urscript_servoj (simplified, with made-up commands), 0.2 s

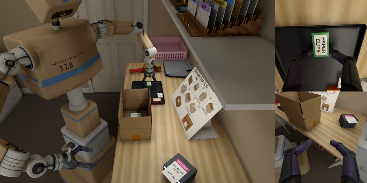R joints 25 53 -33 85 -54 20 119, 415 -247 169, 30 81 -51, 94 -35 0, 50, tips 0 -33 146, 0 33 146. L joints 71 74 -123 87 -40 -4 -43, 231 556 23, -2 4 -100, 83 56 0, 36, tips 0 27 146, 0 -26 147. Torso joints 620. Base. Camera 854 -513 872, -46 66 -60, 83 56 -2
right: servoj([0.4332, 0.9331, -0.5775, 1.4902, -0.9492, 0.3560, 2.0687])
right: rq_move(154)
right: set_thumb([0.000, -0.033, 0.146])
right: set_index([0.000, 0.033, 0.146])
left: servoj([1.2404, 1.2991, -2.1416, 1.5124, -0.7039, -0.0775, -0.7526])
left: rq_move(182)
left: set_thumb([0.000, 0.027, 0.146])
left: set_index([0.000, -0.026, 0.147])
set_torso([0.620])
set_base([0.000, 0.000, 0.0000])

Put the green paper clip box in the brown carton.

right: rq_move(155)
right: set_thumb([0.000, -0.034, 0.146])
right: set_index([0.000, 0.033, 0.147])
left: servoj([1.2415, 1.3001, -2.1411, 1.5143, -0.7052, -0.0785, -0.7522])
left: rq_move(212)
left: set_thumb([0.000, 0.012, 0.142])
left: set_index([0.000, -0.005, 0.140])
